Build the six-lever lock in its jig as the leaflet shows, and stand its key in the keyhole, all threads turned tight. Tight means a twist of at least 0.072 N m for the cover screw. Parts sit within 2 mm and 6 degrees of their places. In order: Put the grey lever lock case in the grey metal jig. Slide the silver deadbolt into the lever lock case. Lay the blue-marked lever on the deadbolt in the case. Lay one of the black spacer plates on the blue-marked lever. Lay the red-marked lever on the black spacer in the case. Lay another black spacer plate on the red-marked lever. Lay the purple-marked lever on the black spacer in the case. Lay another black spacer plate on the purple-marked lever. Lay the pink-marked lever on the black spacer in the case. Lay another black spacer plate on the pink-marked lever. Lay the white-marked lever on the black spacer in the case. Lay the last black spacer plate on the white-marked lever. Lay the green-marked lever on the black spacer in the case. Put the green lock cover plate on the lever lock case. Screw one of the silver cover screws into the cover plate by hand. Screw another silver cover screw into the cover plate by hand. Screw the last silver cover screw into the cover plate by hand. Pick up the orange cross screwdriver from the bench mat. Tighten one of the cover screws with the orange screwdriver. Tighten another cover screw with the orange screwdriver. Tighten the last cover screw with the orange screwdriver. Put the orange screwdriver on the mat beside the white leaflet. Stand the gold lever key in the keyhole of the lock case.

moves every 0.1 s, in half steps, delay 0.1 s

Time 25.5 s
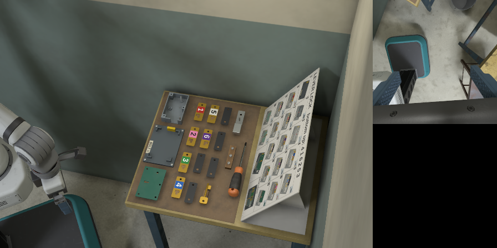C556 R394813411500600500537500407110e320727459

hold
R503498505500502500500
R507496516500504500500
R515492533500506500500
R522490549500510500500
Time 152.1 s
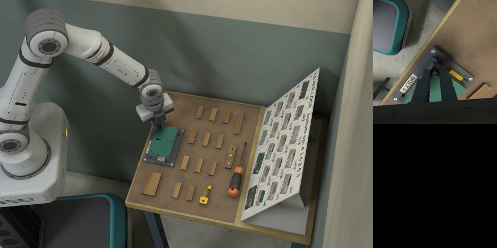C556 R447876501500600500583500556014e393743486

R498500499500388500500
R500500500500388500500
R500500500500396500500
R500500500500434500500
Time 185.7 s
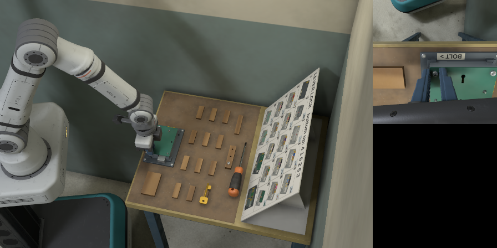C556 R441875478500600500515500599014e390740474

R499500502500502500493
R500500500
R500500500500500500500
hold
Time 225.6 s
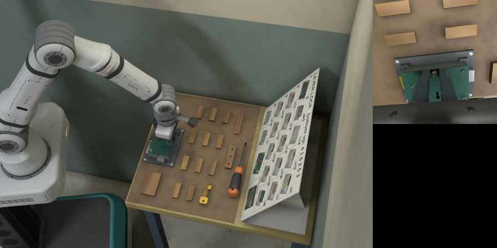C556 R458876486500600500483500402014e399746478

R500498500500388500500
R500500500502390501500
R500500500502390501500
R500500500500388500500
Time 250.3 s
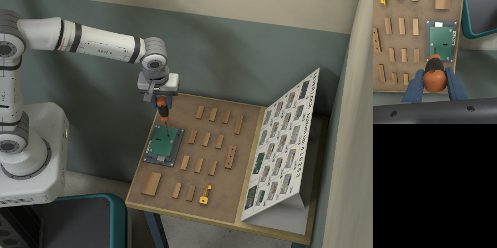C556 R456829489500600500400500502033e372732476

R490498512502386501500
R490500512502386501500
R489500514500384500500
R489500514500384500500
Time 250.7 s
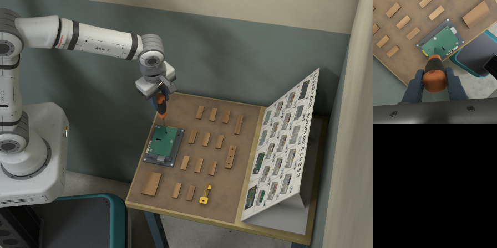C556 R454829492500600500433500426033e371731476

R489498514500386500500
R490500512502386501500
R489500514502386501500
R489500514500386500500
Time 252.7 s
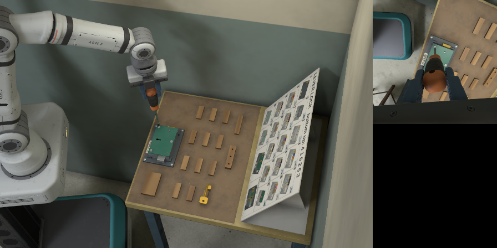C556 R447832500500600500598500519033e367731478

R499508502500506500500
R500506500500542500500
R500506500500580500500
R500506500500598500500
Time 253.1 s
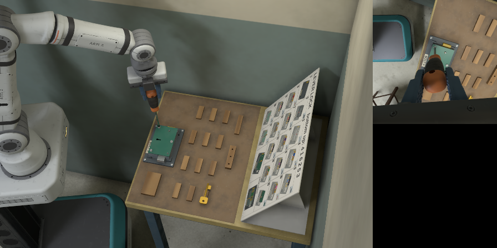C556 R447833500500600500600500506033e368731478

R500506500500602500500
R500508500500604500500
R500508500500604500500
R500506500500602500500
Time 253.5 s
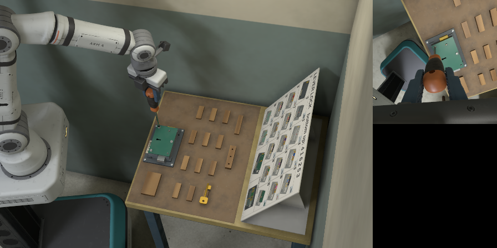C556 R447833500500600500578500437033e368731478

R500506500498602499500
R500506500498604499500
R500506500498604499500
R500506500500604500500
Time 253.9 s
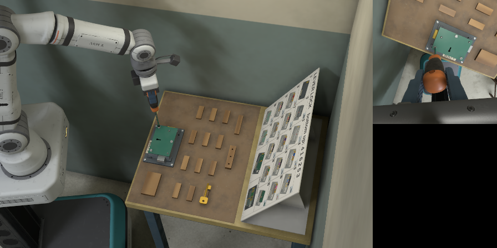C556 R447833501500600500513500401033e368731478

R500506500500602500500
R500506500500602500500
R500506500499604502500
R500506500499604502500
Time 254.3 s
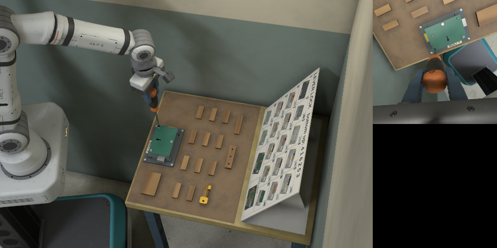C556 R447833501500600501441501420033e368731478

R500506500499602502500
R498506499498602499500
R498506499499604502500
R500506500499604502500
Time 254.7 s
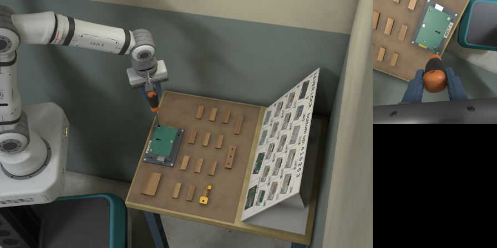C556 R447833501500600500401501483033e368731478

R500506500499602502500
R498506499499602502500
R498506499500598500500
R498506499500576500500
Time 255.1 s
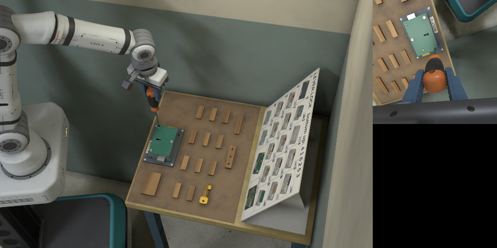C556 R447833501500600500417500556033e368731479

R500506500499548502500
R500506500499530502500
R500506500499522502500
R498506499500516500500
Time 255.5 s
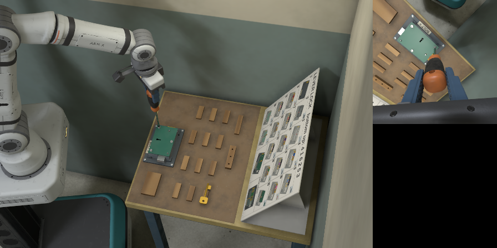C556 R447833501500600500446500584033e368731479

R498506499500510500500
hold
hold
R500496500
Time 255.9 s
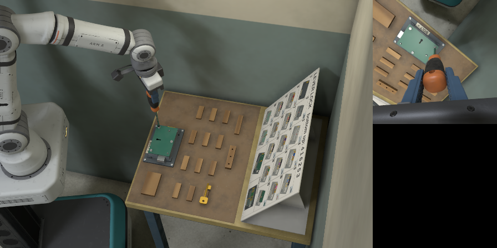C556 R447833501501600500452500587033e368731478

R500484500499498502500
R498476496499474502500
R496476492500442500500
R496486486500416500500
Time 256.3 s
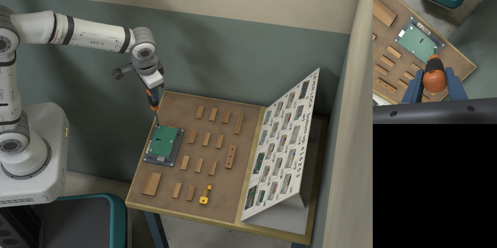C556 R447831500500600500445500583033e367731478

R497494482502400501500
R493498479502392501500
R493498479500390500500
R493498479500390500500
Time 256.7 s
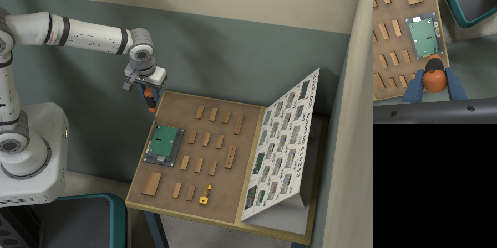C556 R446829497500600500404500527033e365730477

R495500478502390501500
R495500478502390501500
R493500479500390500500
R493498479500392500500
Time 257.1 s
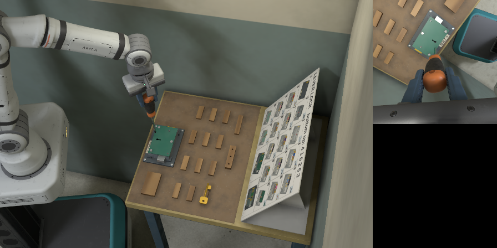C556 R445829492500600500415500448033e363729475

R495498478500392500500
R495500478500390500500
R493500479500390500500
R493500479500390500500
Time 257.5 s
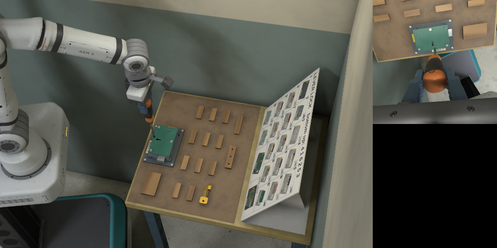C556 R444829487500600500480500402033e362729474

R495498478500390500500
R495498478500390500500
R493500479500390500500
R493500479500390500500
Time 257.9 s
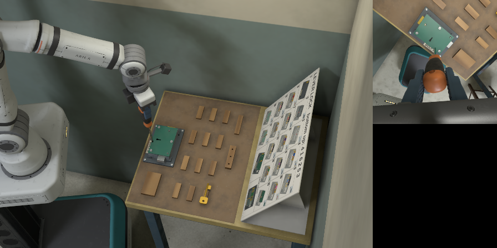C556 R442829483500600500558500419033e360729473

R493500479500394500500
R495502483500410500500
R498506490500430500500
R500504497499460502500
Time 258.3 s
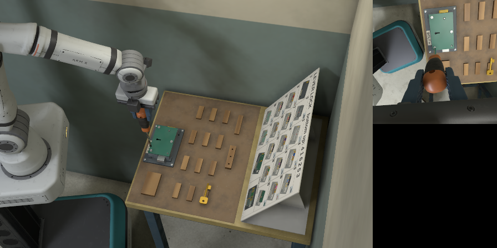C556 R441829479500600500598500481033e359728472

R500502500500486500500
hold
R498498499500500500500
hold
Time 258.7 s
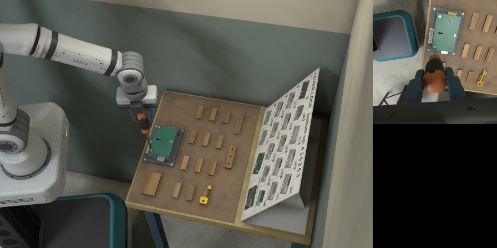C556 R441830478500600500600500500033e359728472

hold
R500504500
R500508500
R500514500500498500500
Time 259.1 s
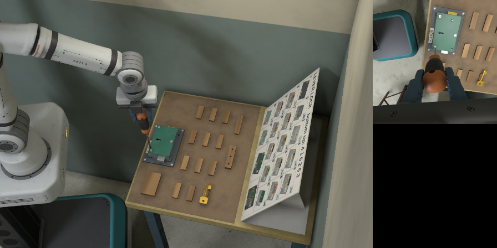C556 R441830478500600500600500500033e359728472

R500518500
R500516500
R500510500500508500500
R500506500500544500500
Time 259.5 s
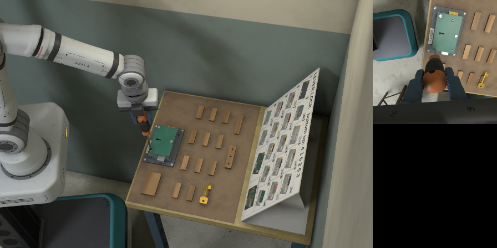C556 R441833478500600500600500500033e361729472

R500506500500584500500
R500506500500604500500
R500506500500608500500
R500506500500608500500
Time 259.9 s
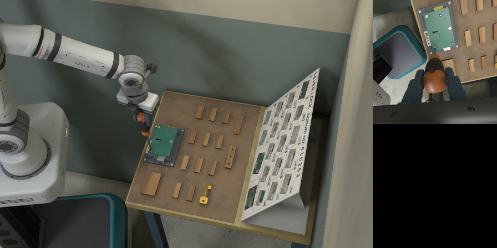C556 R441833478500600500587500451033e361729472

R500506500498608499500
R500506500498608499500
R500506500500608500500
R501506498500608500500
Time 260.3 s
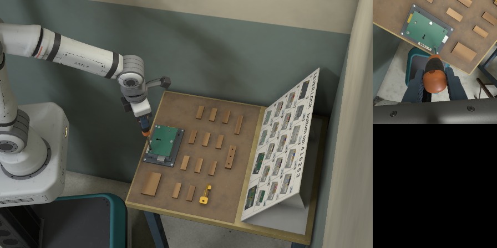C556 R441833478500600500525500403033e361729472

R500506500498608499500
R500506500497608500500
R500506500499608502500
R501506498500608500500
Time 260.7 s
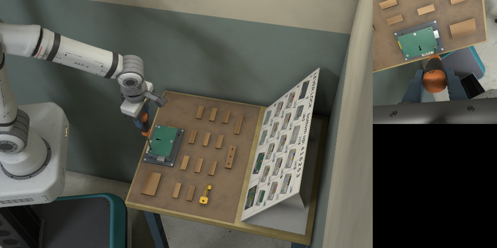C556 R441833478500600500448500414033e361729472

R500506500500608500500
R500506500499608502500
R500506500499608502500
R500506500499610502500
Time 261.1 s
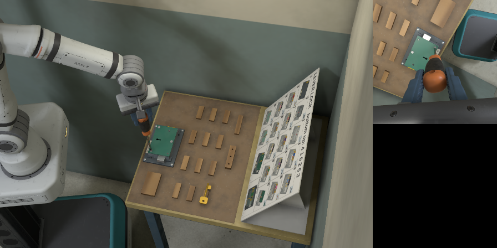C556 R441833478500600500403500477033e361729472

R500506500500610500500
R500506500499608502500
R500506500499602502500
R500506500500578500500
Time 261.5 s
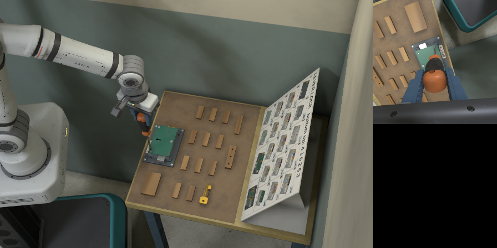C556 R441833478500600500416500555033e361729472

R498506499500550500500
R500506500500530500500
R500506500499520502500
R500506500499516502500
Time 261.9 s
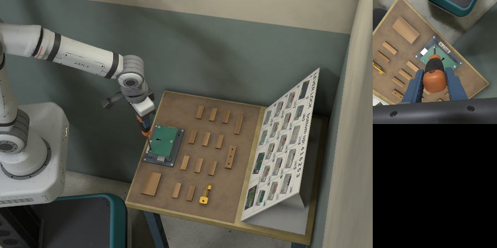C556 R441833478500600500445500584033e361729472

R500506500500512500500
hold
hold
R500496500
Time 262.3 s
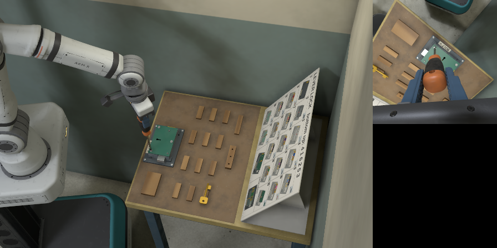C556 R441833478500600500451500587033e361729472

R501482498
R504466495503494500500
R509460489507484498500
R529474467522476492500
